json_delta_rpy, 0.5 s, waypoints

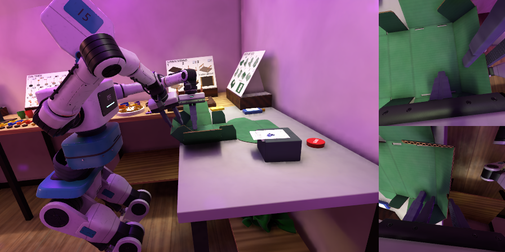R 421 38 876, 26 44 -86, -97 14 -22, 43. L 512 67 838, 0 -28 -96, -100 1 -1, 0. Base. Camera 466 -877 1170, 2 95 -32, 99 -5 -10

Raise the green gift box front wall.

{"right": {"position": {"x": 22.5, "y": 2.7, "z": 12.5}, "rotation": {"roll": 1.6, "pitch": 11.8, "yaw": 6.1}, "grip": 0.00}, "left": {"position": {"x": -2.3, "y": -0.4, "z": -3.1}, "rotation": {"roll": 0.0, "pitch": 0.5, "yaw": -0.2}}}
